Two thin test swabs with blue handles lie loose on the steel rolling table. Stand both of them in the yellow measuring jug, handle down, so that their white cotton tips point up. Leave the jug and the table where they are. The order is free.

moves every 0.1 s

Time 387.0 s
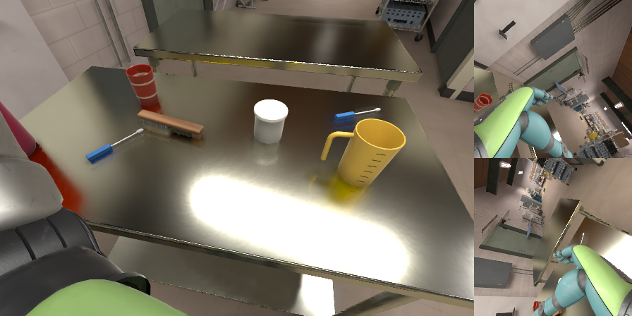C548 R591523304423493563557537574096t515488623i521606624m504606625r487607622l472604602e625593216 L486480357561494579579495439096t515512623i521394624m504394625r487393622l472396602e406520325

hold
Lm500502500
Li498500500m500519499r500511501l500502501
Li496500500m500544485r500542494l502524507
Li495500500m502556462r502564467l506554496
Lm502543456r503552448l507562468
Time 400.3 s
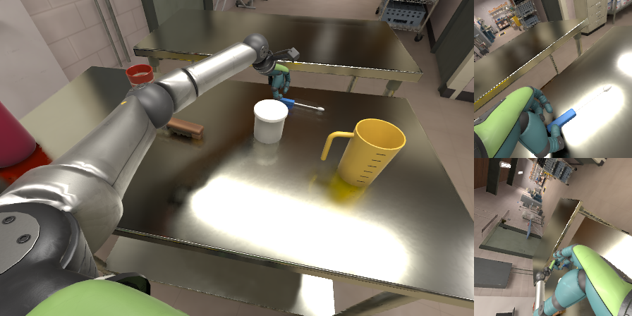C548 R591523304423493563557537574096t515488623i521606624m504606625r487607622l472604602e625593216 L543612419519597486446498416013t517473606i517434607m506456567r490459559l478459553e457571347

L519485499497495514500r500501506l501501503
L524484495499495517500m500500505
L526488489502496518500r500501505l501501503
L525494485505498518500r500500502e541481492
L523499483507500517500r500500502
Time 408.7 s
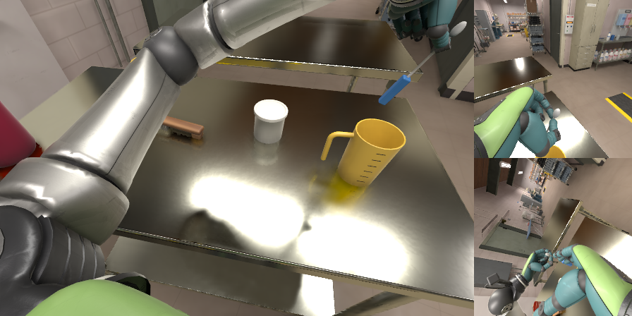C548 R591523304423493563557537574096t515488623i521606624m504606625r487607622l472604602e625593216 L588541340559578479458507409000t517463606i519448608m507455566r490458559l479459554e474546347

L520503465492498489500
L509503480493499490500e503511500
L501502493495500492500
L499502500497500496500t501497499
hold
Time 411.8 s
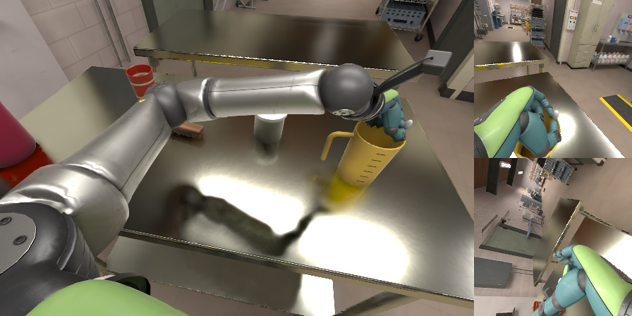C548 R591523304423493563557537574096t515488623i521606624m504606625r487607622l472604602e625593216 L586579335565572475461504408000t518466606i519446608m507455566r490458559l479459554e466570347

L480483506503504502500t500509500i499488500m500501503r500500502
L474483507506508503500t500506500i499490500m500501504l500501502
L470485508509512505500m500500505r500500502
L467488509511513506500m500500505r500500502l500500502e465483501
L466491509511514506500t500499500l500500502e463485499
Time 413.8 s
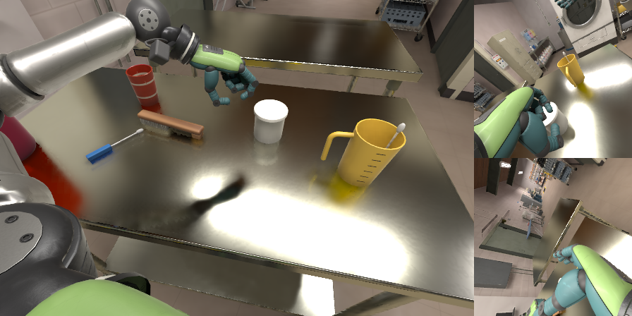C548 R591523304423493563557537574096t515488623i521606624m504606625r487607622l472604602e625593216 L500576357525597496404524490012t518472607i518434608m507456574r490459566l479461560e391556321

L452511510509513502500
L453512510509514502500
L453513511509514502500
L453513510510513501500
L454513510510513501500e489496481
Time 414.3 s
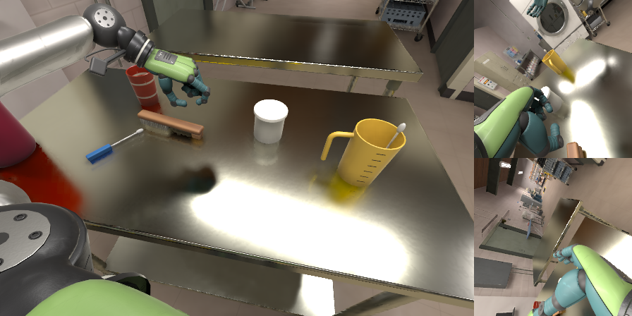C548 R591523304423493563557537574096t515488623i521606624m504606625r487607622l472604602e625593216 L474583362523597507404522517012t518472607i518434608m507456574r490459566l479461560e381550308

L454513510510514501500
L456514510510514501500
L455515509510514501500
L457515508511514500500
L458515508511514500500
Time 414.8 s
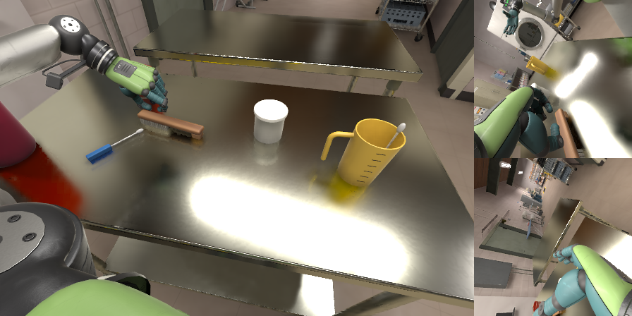C548 R591523304423493563557537574096t515488623i521606624m504606625r487607622l472604602e625593216 L449590368527594519412516545012t518472607i518434608m507456574r490459566l479461560e377549300

L460515508511513500500
L463515508512514499500
L465515507512513499500
L470514506510510499500
L474514505507508499500
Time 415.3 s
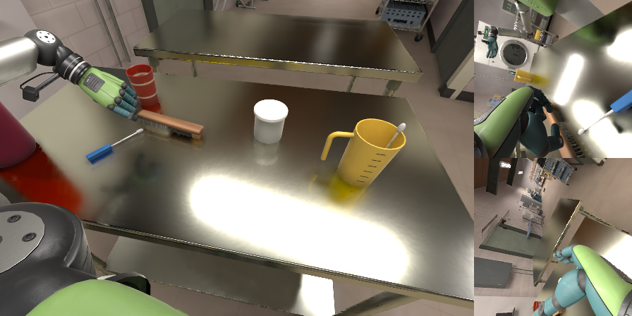C548 R591523304423493563557537574096t515488623i521606624m504606625r487607622l472604602e625593216 L430598373535588531425506566012t518472607i518434608m507456574r490459566l479461560e376548297

L481511504504505500500
L487508503502502500500
L494504501
hold
hold
hold
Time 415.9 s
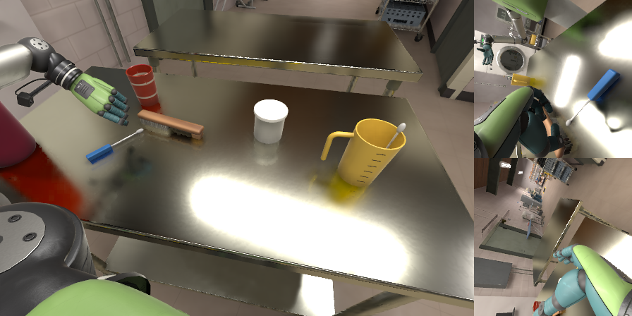C548 R591523304423493563557537574096t515488623i521606624m504606625r487607622l472604602e625593216 L424602374537587533429504570012t518472607i518434608m507456574r490459566l479461560e376548297

hold
L503507502
L505514504
L506521504
L505525503
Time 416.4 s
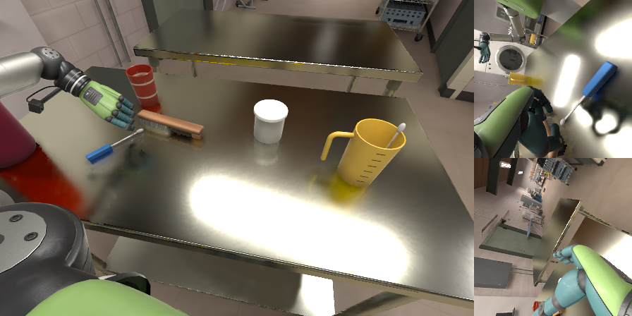C548 R591523304423493563557537574096t515488623i521606624m504606625r487607622l472604602e625593216 L426609375537587533429504570012t518472607i518434608m507456574r490459566l479461560e377549299

L503521502
L501514501
hold
L500502500
L500500500
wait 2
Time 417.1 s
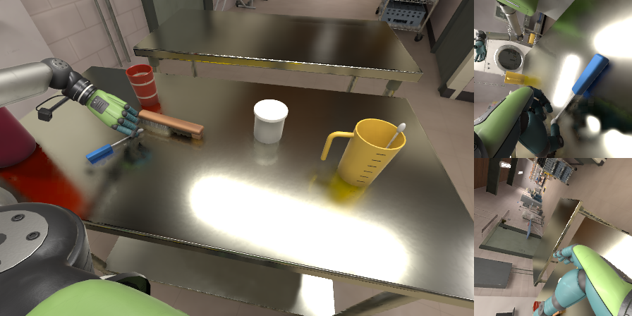C548 R591523304423493563557537574096t515488623i521606624m504606625r487607622l472604602e625593216 L427614376537587533429504570012t518472607i518434608m507456574r490459566l479461560e378550301

L500502500
L500504500
L500505500
L500506500
L500506500
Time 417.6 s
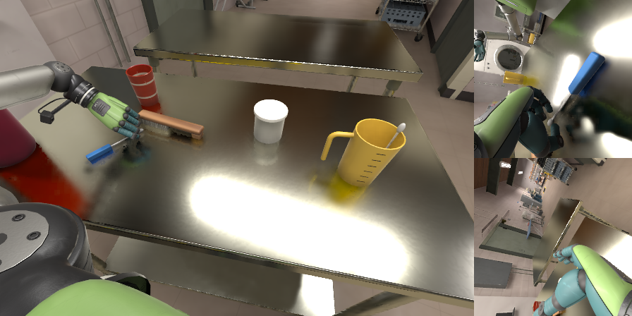C548 R591523304423493563557537574096t515488623i521606624m504606625r487607622l472604602e625593216 L427616376537587533429504570012t518472607i518434608m507456574r490459566l479461560e378550302

L500505500
L500505500
L500506500
L500500500t500501500
hold
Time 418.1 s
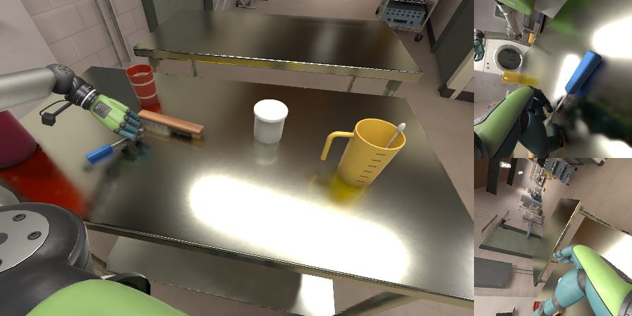C548 R591523304423493563557537574096t515488623i521606624m504606625r487607622l472604602e625593216 L427617376537587533429504570012t517472606i517434608m507456574r490459566l479461560e378550302

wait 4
Lt500499500i500502500
Lt500495500i500505500
hold
Li501505500
L500501500i501505500
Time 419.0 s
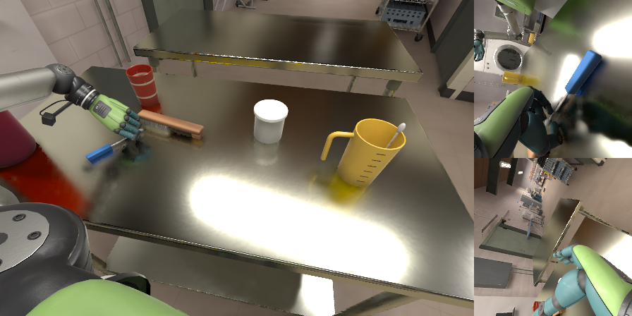C548 R591523304423493563557537574096t515488623i521606624m504606625r487607622l472604602e625593216 L427617376537587533429504570005t517468606i518439608m507456574r490459566l479461560e378550302

Lt500499500i500505500
Lt500498500i500505500
Lt500497500i500505500
Lt500497500i500505500
Lt500497500i500505500
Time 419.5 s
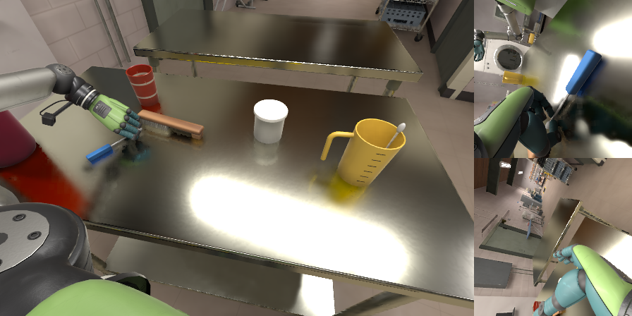C548 R591523304423493563557537574096t515488623i521606624m504606625r487607622l472604602e625593216 L427617376537587533429504570000t517465606i519446608m507456574r490459566l479461560e378550302

Lt500497500
Lt500501500i500500501
Lt501499499i501501499
Lt501497497i501504497m500500497r500500497l500500498
Lt501494497i501505497
Lm500500497l501500497
Lt500497499i500503499m500500497r500500497l501499497
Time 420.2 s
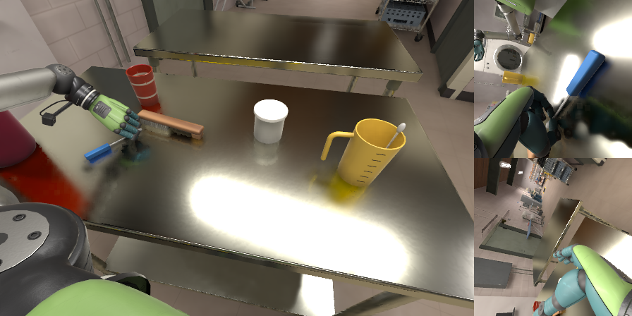C548 R591523304423493563557537574096t515488623i521606624m504606625r487607622l472604602e625593216 L427618376537587533429504570000t518463605i520448607m507456571r491459563l479461557e378550302

Lt500499500i500502500m500500497
L500497500502501499500i500501500m500500497r499500497l500500498
L500493500505501496500i500502500m500500497l500500498
L502483498507502493500r500499498l500499498
L506473494508503492500t500497499l500499499
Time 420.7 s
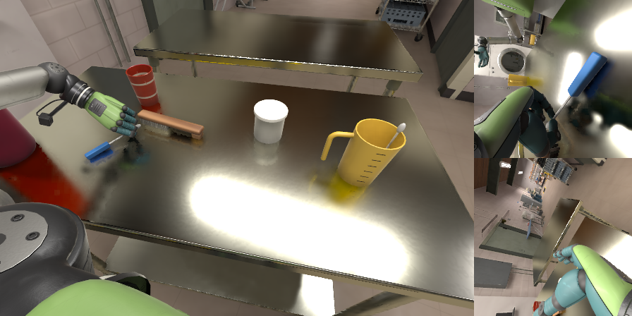C548 R591523304423493563557537574096t515488623i521606624m504606625r487607622l472604602e625593216 L427612375544581538431504572000t517464606i519448608m507456567r490459559l479460554e377549299

L515465490507505493500
L523460486505507494500
L529460485503508496500t501497499i501503499
L532462485502508496500t501496498i501504498
L535463485502507496500t501497499i501503498
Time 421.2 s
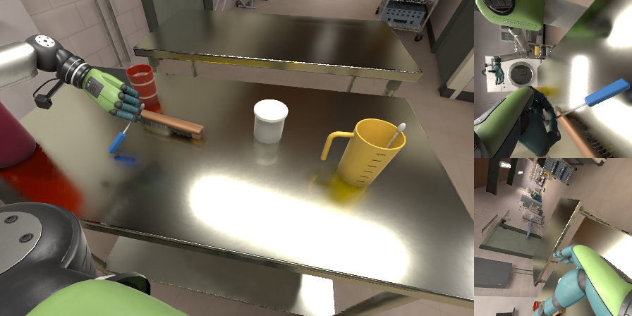C548 R591523304423493563557537574096t515488623i521606624m504606625r487607622l472604602e625593216 L442591367556573538441504581000t517463606i520449608m507456566r490459559l479459553e374548294

L536465485502506496500i500503498
L539468485502506496500t501496498i500504498m500499499r499499499l500500499
L542471486502506496500t501495498m500499498r499499498
L544475488502505496500l500499498
L547478489502505496500t500497499i500502499l500499499
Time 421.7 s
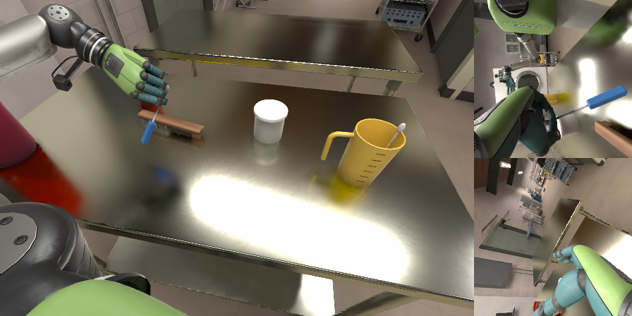C548 R591523304423493563557537574096t515488623i521606624m504606625r487607622l472604602e625593216 L465574360565568535450504586000t518462606i519449608m507455565r490458557l478459552e376549298

L549481491502505496500t500498499m500500501r500500501
L549482492502505496500l501501501
L550482492501505496500
L548483493501504496500i501503498m500501501
L550483493502504495500i501502498l500500501
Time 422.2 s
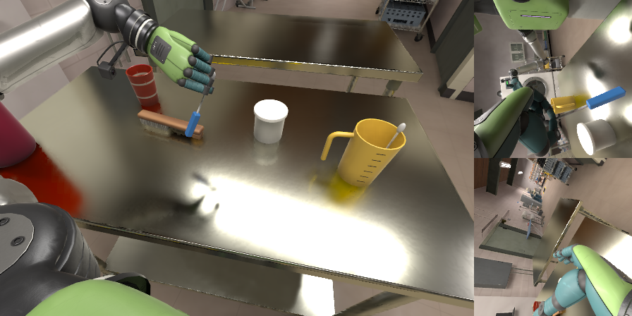C548 R591523304423493563557537574096t515488623i521606624m504606625r487607622l472604602e625593216 L492564355572563531458504591000t517463606i519449608m507456566r490458558l479459553e385553313

L550483493502504495500i501503498
L550482492502504495500
L549482492502504496500
L549483492502504496500e534500530
L549483493502504495500i500502499e536498528
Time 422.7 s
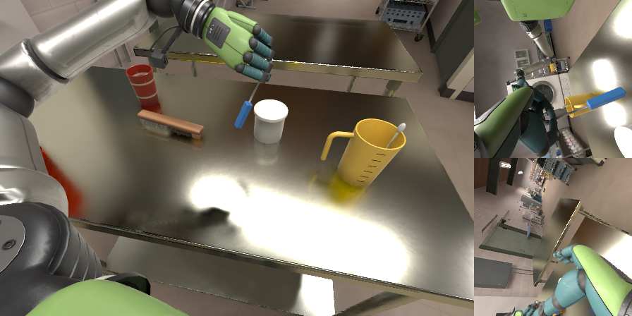C548 R591523304423493563557537574096t515488623i521606624m504606625r487607622l472604602e625593216 L520554350579556527465504594000t517463606i520449608m507456566r490458559l478459553e402555330

L548483493501504495500i500503498e538498526
L548484493501504495500t501497499m500500499e540498524
L550484493502504495500t501498499i500502498e543497522
L551485492502504495500e544497520
L550487492502504495500t501497499i501503498e544497516
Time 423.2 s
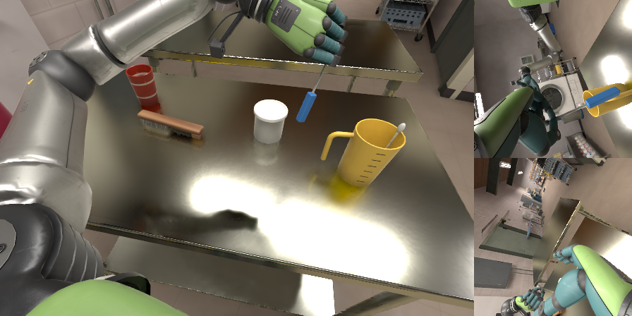C548 R591523304423493563557537574096t515488623i521606624m504606625r487607622l472604602e625593216 L548546346585548522473504596000t518463606i519449607m507456565r490458559l478459553e425554343

L551489492502504494500t500498499m500500501e545497514
L550490492502504494500t500497499
L551491491503504493500t500498499
L550493491503505492500t500497499e545503505
L549495489503506491500i500504498m500499499r500500499l500500499e545505503
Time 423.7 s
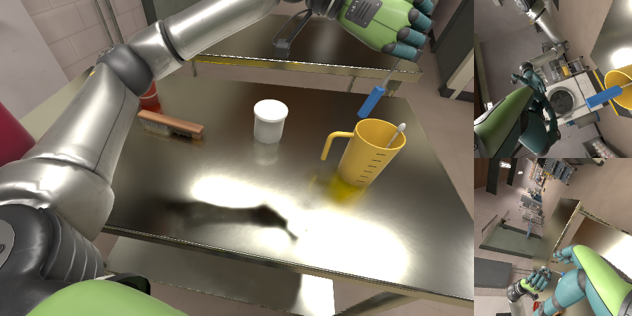C548 R591523304423493563557537574096t515488623i521606624m504606625r487607622l472604602e625593216 L576540341592536515483502598000t518462606i520449607m507456566r490458559l478459553e450553349

L536496491504505490500t500496498m500499498
L521498493504503490500r500500498l500499498
L507499497502501493500t501497499i501503498m500500498r500499498
Lt500499499i500502498m499500500r500500499l501500500
Lm500501501r500500501
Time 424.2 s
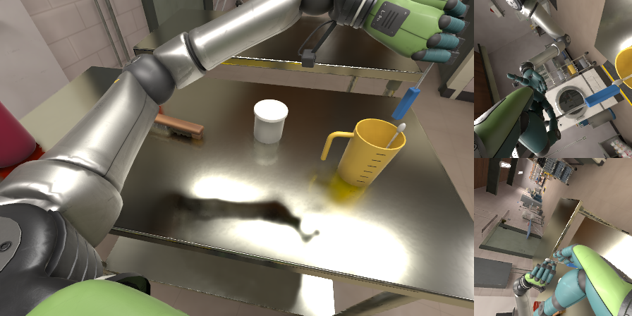C548 R591523304423493563557537574096t515488623i521606624m504606625r487607622l472604602e625593216 L584539338596524513487500599000t518463606i519449607m506455564r490458557l478459552e460558349

Lm500501502r500501502l501501502
Lt500498500
L496506502
L492514505500500502500
L493526506499499503500
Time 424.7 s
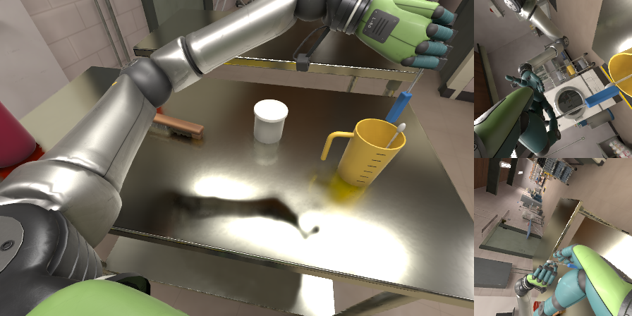C548 R591523304423493563557537574096t515488623i521606624m504606625r487607622l472604602e625593216 L582543339596526513487500599000t518462606i519449607m507456566r490458559l479459553e458559349

L498535505499499504500e493511499
L501540503500499504500e495512499
L501541501500499504500e496514498
L501541500500500503500e497517498
L501541501500500502500e497518497
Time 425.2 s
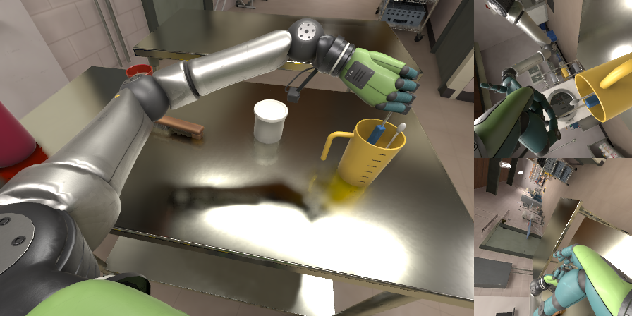C548 R591523304423493563557537574096t515488623i521606624m504606625r487607622l472604602e625593216 L583565340594532514486500599000t518462606i519449607m507456566r490458559l479459553e455567348

L500536501e496517497
L499529500
L499522499
L499518500
L499512500
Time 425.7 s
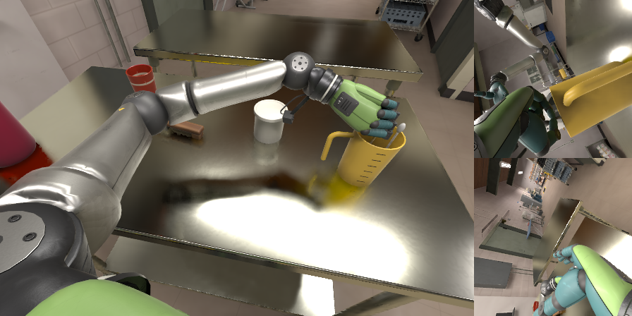C548 R591523304423493563557537574096t515488623i521606624m504606625r487607622l472604602e625593216 L582579340594532514485500599000t518462606i519449607m507456566r490458559l479459553e454575346

L500508500
hold
L500501500
hold
hold
